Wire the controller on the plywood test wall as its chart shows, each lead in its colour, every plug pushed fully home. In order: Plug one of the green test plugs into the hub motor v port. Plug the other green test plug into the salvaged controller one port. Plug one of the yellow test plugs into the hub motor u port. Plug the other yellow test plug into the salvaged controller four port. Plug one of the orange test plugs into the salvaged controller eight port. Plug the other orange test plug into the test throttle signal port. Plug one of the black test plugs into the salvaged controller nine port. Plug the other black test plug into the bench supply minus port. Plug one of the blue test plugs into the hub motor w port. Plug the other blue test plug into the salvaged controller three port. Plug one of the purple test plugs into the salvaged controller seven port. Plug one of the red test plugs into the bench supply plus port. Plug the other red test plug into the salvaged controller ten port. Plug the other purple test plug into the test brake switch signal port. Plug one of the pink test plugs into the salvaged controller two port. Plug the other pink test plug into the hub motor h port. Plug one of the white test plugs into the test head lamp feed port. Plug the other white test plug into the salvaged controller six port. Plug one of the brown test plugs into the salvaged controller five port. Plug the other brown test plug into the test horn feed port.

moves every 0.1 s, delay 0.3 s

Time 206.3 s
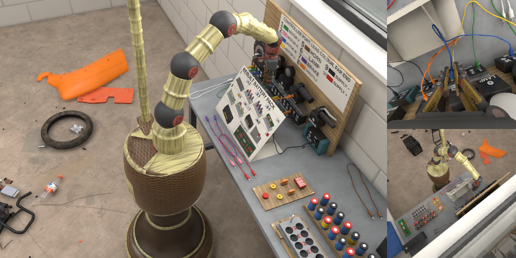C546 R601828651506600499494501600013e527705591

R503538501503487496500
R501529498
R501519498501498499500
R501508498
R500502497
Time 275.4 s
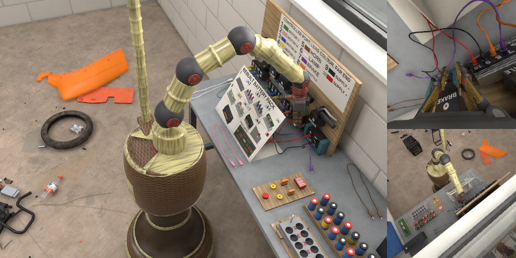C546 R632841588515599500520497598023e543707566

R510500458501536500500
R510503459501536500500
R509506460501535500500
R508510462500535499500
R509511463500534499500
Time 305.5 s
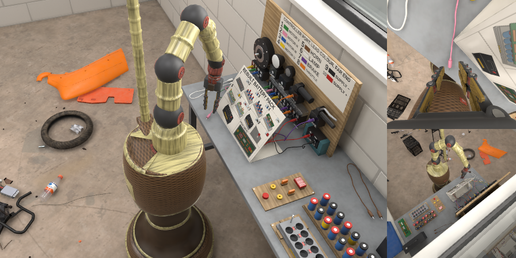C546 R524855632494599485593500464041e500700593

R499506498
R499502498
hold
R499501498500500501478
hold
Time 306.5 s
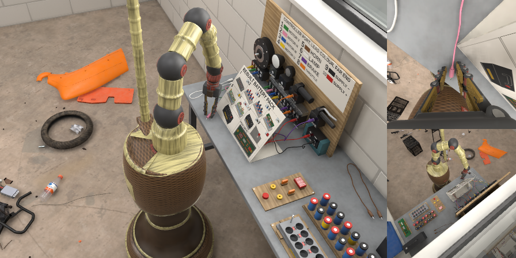C546 R523865634494599485594500466026e502706599

hold
hold
hold
hold
hold
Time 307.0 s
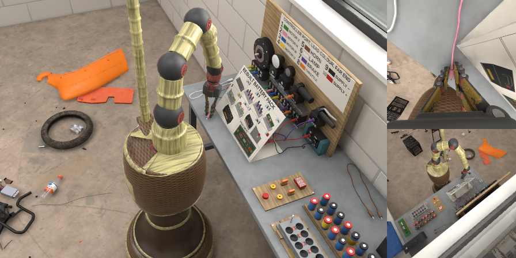C546 R523866634494599485594501466013e502706599

R499493499
R498485500500499500500
R498471506500495500500
R495461513500489500500
R493456524501481500500
R492458532502474500500
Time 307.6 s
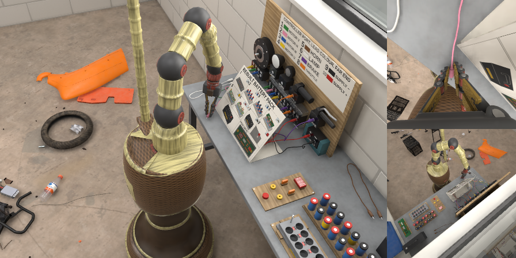C546 R523863634494599485594501466013e501705598

R497461537502469500500
R504466537501466501500
R515473535501465501500
R524481532501465501500
R533488529501464501500
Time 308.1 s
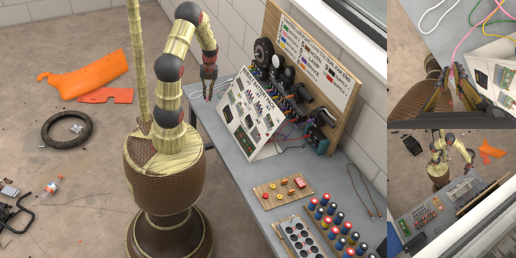C546 R520843647500599486600500503013e493696593

R539494526501464500500
R542497525501464500500
R543497524501464500500
R544497525502464499500
R544498525502464499500
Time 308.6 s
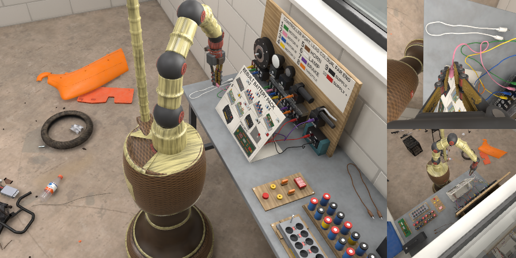C546 R534835664507599489578502563013e497698599

R544498526501465500500
R544499527501467500500
R543501528501469500500
R542502528501472500500
R541502529502474500500
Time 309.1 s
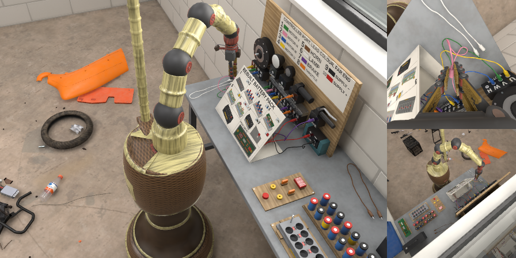C546 R558834678511599496524502597013e507705606

R539504528502477500500
R533512524501481500500
R525521518501486499500
R515528510502493497500
R507528503503498495500
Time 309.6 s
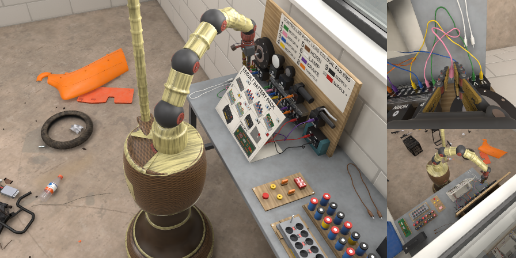C546 R580836693510599502474501597013e520718615

R503523499503500495500
R501515499502500496500
R501507500
Re498518499
R499499499
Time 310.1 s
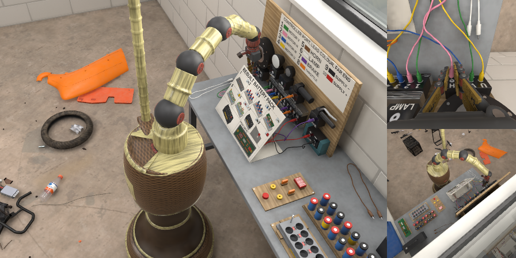C546 R589849699514599505462501593013e526728620

Re498514498
R499498498501500499500
Re501513501
hold
hold
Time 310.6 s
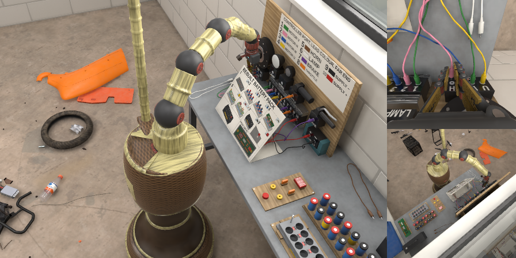C546 R589852699516599506462501593013e525731620

R502498501
R506498503500499501500
R507498502
R507499501500499500500
R507498501
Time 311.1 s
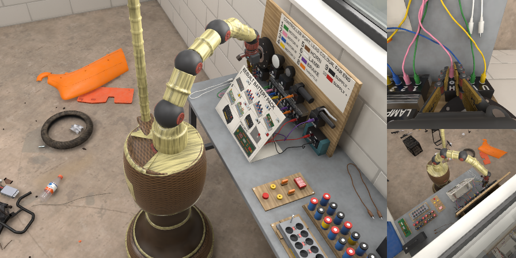C546 R589852699517598506462501593013e525732620

R508496502
R509496503
R510496504
R511496504
R512496505
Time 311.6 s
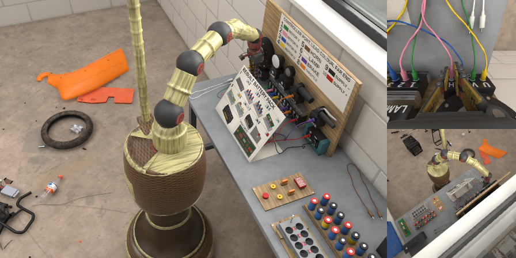C546 R593852701516599506461501592013e527735621

R510496504
R508496503
R504497502
R500498500
R499498500
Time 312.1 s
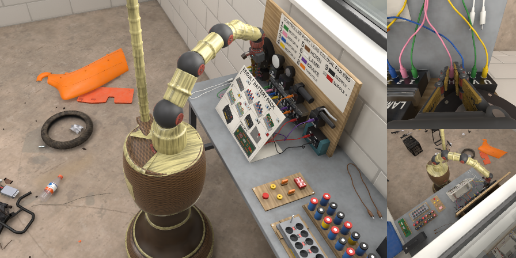C546 R595852701514599504461501592013e530738622

hold
hold
R499497498500500500500
hold
hold
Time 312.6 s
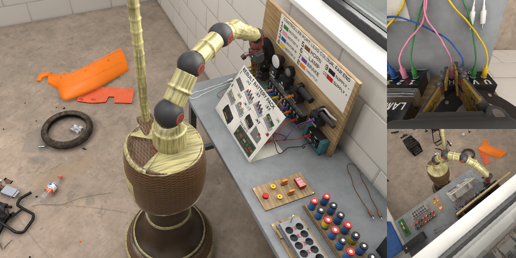C546 R595852701515599506461501592013e529736622

hold
R499497499500500500510
hold
hold
R498498499501500499500
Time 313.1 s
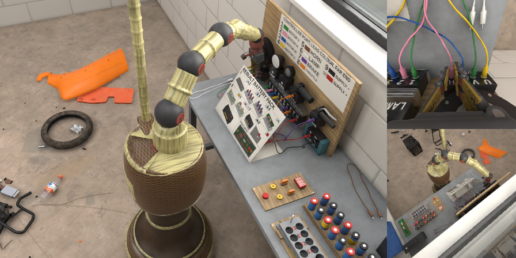C546 R595852701515599505461501592013e529736621

R498498498
hold
hold
hold
R497493498
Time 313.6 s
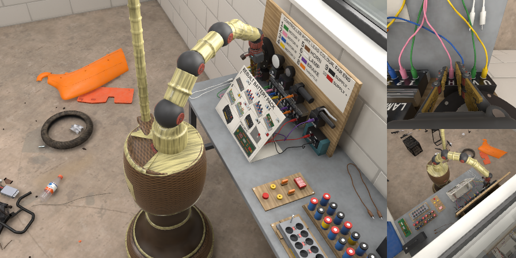C546 R594852701516599506461501592023e528735621

R492487497501500499500
R484479495
R475475494500500501500
R465477501499499502500
R456484508499499502517
R451494513498499503500
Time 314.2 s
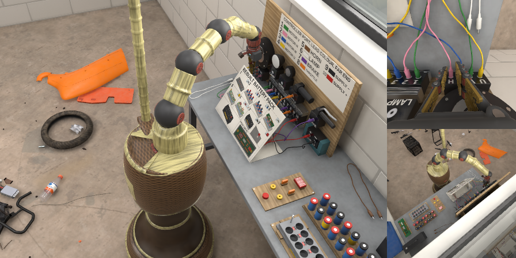C546 R590847700517598507461500592023e525731619

R452499515499499503500
R456507514499499503500
R461511511499499503500
R472511507
R483508504500499501500
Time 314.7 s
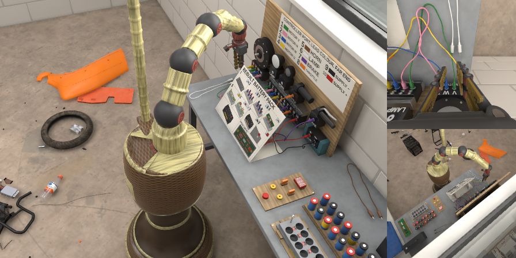C546 R565843707512599505459500591036e513724621

R493503500
R497500499
R499498499500500501500
hold
hold
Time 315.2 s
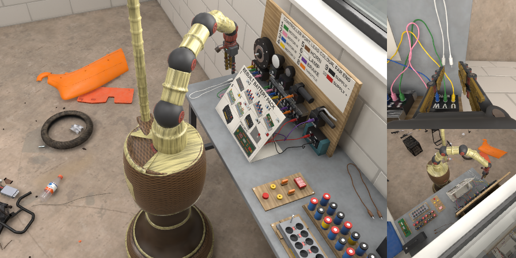C546 R557847710510599504458500591040e510726624

R500498499500500500480
hold
hold
hold
R499497498
hold
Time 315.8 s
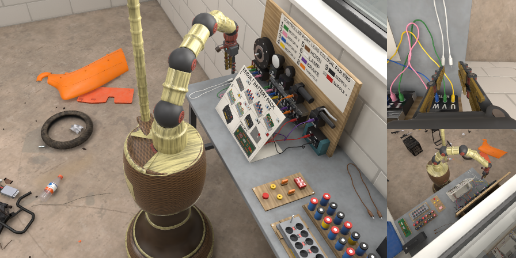C546 R557848710510599504458500591040e510726624

hold
hold
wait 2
R499504498
R498511498501499500500
R497523497501497500500
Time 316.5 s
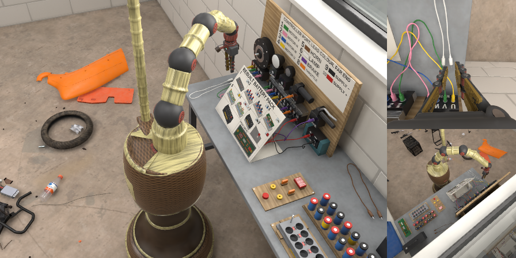C546 R557847710510599504458500591020e510726624

R497530497501496500500
R497532496500497500500
R498527497
R498519498
R499512497501499500487
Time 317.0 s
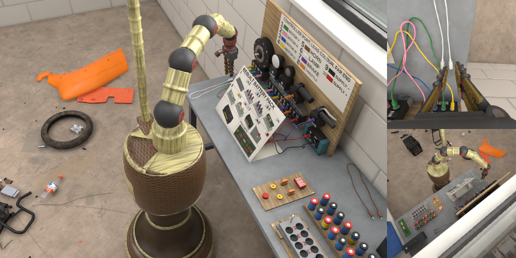C546 R556856709509599505455500589020e511730626

R500504498
R501503496500500500500
hold
hold
hold
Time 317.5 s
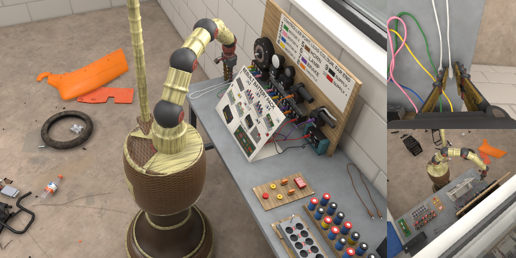C546 R556866709509599506453499588020e512735628

hold
hold
hold
R500496496
R500488496
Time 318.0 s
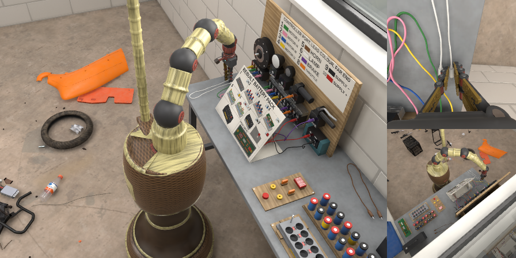C546 R556866709509599506454499589013e513735628

R500473497500500499500
R500459496500501499500
R500451493500502500500
R503449489500503501500
R510451485499503500500
